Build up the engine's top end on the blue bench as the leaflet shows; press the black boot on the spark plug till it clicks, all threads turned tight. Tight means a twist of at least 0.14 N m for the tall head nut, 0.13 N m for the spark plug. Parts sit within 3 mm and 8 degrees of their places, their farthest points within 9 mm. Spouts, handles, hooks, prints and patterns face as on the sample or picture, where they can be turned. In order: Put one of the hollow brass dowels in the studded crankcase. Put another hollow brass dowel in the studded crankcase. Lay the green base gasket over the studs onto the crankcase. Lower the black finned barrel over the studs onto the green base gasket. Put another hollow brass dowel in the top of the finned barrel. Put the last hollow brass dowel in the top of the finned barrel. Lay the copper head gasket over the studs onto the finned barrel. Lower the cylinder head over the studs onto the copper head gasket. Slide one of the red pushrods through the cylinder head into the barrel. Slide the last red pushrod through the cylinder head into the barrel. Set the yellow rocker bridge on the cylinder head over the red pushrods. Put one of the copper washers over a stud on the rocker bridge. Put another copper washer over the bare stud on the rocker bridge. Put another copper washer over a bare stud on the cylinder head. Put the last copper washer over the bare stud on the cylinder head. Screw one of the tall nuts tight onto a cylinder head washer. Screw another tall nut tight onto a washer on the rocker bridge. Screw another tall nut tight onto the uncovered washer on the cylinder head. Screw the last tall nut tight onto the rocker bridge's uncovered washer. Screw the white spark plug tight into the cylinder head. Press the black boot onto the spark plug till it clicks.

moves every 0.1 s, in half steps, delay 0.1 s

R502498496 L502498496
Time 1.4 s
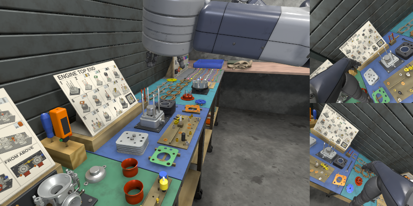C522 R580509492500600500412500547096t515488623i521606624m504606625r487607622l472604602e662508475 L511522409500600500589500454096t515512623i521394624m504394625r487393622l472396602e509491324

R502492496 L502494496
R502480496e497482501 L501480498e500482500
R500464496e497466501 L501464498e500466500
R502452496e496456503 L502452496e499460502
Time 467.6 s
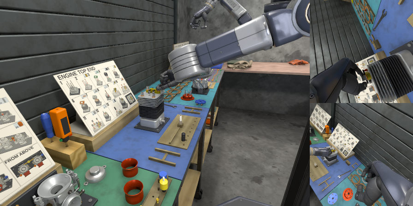C522 R568494540499598482400500508012t517528606i518566608m507544574r490541566l479539559e644495523 L504561463410541484518500402008t515470625i515437626m506456575r490460566l478461559e524517376

hold
L503496499
hold
hold
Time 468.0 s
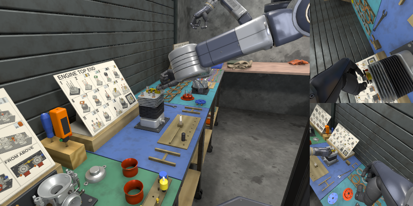C522 R569493540499598482400500508012t517528606i518566608m507544574r490541566l479539559e645495522 L504560464410541484518500402008t515470625i515437626m506456575r490460566l478461559e524517377

hold
hold
L502500496500506500500
L501500494500514500500
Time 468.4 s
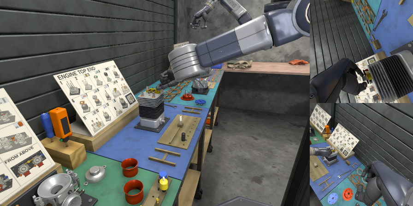C522 R569494540499598482400500508012t517528606i518566608m507544574r490541566l479539559e644495522 L504560464410541484517500401008t515470625i515437626m506456575r490460566l478461559e524517377

L501498494500520500500e485486471
L502500492500524500500
L502500492500526500500
L501498494500522500500
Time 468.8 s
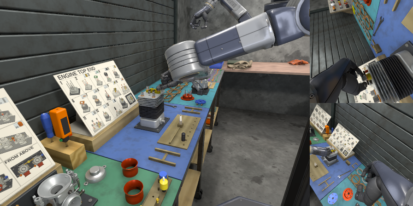C522 R569493540499598482400500508012t517528606i518566608m507544574r490541566l479539559e644495522 L504561463409541499501500400008t515470625i515437626m506456575r490460566l478461559e521515370

L501498494500516500500
L502500496500510500500
hold
L502498496502502501500
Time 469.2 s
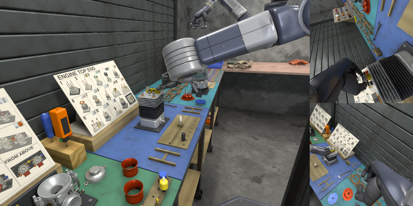C522 R569494540499598482400500508012t517528606i518566608m507544574r490541566l479539559e645495522 L504561463409541509490500400008t515470625i515437626m506456575r490460566l478461559e519513364

hold
hold
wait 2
L499500497
L498500499
